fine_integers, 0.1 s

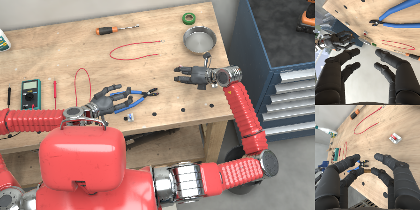R 533 -315 986, 49 65 -57, 12 -70 -70, 30, tips 18 -23 147, 18 23 147, -18 14 145, -18 -15 145. L 459 -88 1046, 58 -71 -40, 58 71 -41, 33, tips 18 24 147, 18 -25 147, -18 -25 146, -18 24 147. Camera -255 -177 2243, 47 -2 -88, -14 -99 -5
53325,-31549,98622,-22590,1175,-6569,3013,1842,-2314,14662,1842,2299,14669,-1842,1437,14502,-1842,-1499,14477,45941,-8783,104628,4438,20472,-8508,3302,1843,2438,14650,1842,-2464,14653,-1842,-2472,14649,-1842,2437,14663

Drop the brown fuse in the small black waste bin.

51822,-36889,97230,-23221,2154,-7701,2992,1842,-2335,14683,1842,2266,14715,-1842,-421,13628,-1842,362,13607,45871,-8678,104656,4443,20471,-8513,3300,1842,2447,14649,1842,-2500,14640,-1842,-2461,14655,-1842,2494,14608
